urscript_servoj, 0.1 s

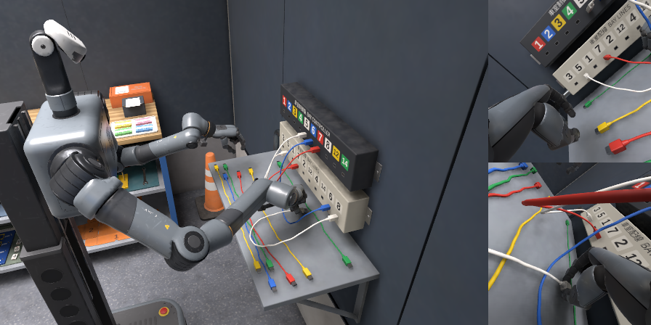R joints 41 32 -48 78 55 -35 -33, 704 -67 24, 41 1 -91, 39 90 18, 2, tips 15 32 123, 24 58 124, 6 44 72, -13 40 64. L joints -2 23 -14 122 -5 -59 26, 572 258 116, 38 8 -92, -92 0 -38, 10, tips 17 -27 123, 25 -65 125, 6 -44 75, -13 -40 67. Torso joints 706. Base. Camera 275 -961 870, 21 81 -55, 96 -28 -4
servoj([0.7210, 0.5581, -0.8298, 1.3640, 0.9642, -0.6181, -0.5736]) # right
rq_move(250) # right
set_thumb([0.015, 0.032, 0.123]) # right
set_index([0.024, 0.058, 0.124]) # right
set_middle([0.006, 0.044, 0.072]) # right
set_ring([-0.013, 0.040, 0.064]) # right
servoj([-0.0425, 0.3966, -0.2409, 2.1231, -0.0909, -1.0274, 0.4527]) # left
rq_move(227) # left
set_thumb([0.017, -0.027, 0.123]) # left
set_index([0.025, -0.065, 0.125]) # left
set_middle([0.006, -0.044, 0.075]) # left
set_ring([-0.013, -0.040, 0.067]) # left
set_torso([0.706])
set_base([0.000, 0.000, 0.0000])

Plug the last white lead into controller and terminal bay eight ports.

servoj([0.7365, 0.6165, -0.8122, 1.4163, 1.0683, -0.6680, -0.6296]) # right
rq_move(255) # right
set_thumb([0.019, 0.048, 0.118]) # right
set_index([0.023, 0.043, 0.119]) # right
set_middle([0.006, 0.044, 0.070]) # right
set_ring([-0.013, 0.040, 0.061]) # right
servoj([-0.0426, 0.3963, -0.2417, 2.1239, -0.0922, -1.0282, 0.4530]) # left
rq_move(228) # left
